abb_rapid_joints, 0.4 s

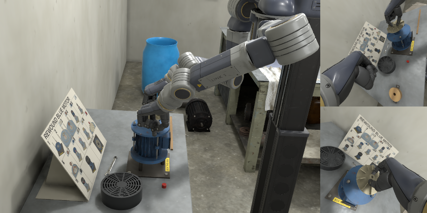R joints -14 5 -29 104 -25 -76 41, 425 -4 257, 9 0 -100, 100 3 9, 6, tips 16 33 124, 15 64 125, 7 45 63, -10 43 56, -22 42 51. L joints 80 99 -123 106 123 -24 -47, 408 294 324, 0 0 -100, -71 71 -1, 0, tips 21 -44 80, 17 -48 125, 6 -44 74, -10 -40 66, -22 -39 59. Torso joints 820. Base. Camera 406 1308 898, -1 -90 -43, -100 -2 5
T_ROB_R: MoveAbsJ [-13.7,5.1,-29.2,103.9,-24.9,-76.2,41.0], vmax, fine, tool0;
T_ROB_R: g_MoveTo 6.1;
T_ROB_R: Set_thumb [15.6,33.4,123.6];
T_ROB_R: Set_index [15.3,63.9,124.9];
T_ROB_R: Set_middle [6.7,45.1,63.1];
T_ROB_R: Set_ring [-10.4,43.4,55.6];
T_ROB_R: Set_little [-22.1,42.1,50.8];
T_ROB_L: MoveAbsJ [79.6,99.3,-122.8,106.3,122.7,-24.0,-47.4], vmax, fine, tool0;
T_ROB_L: g_MoveTo 0.0;
T_ROB_L: Set_thumb [21.3,-44.3,80.4];
T_ROB_L: Set_index [17.5,-48.1,124.7];
T_ROB_L: Set_middle [6.3,-43.9,74.4];
T_ROB_L: Set_ring [-9.8,-40.3,66.5];
T_ROB_L: Set_little [-21.8,-38.7,59.3];
Set_torso [820.2];
Set_base [0.0,0.0,0.0];

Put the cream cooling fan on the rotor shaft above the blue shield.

T_ROB_R: MoveAbsJ [-13.6,4.8,-29.1,103.4,-24.7,-75.5,40.8], vmax, fine, tool0;
T_ROB_R: g_MoveTo 0.0;
T_ROB_R: Set_thumb [16.4,51.0,117.1];
T_ROB_R: Set_index [18.1,46.0,118.4];
T_ROB_R: Set_middle [6.7,45.2,63.1];
T_ROB_R: Set_ring [-10.7,43.7,55.3];
T_ROB_R: Set_little [-21.5,41.7,50.8];
T_ROB_L: Set_thumb [21.3,-44.2,80.6];
T_ROB_L: Set_index [17.5,-48.3,124.9];
T_ROB_L: Set_middle [6.2,-43.6,74.6];
T_ROB_L: Set_ring [-9.9,-40.0,67.0];
T_ROB_L: Set_little [-21.8,-38.7,60.0];
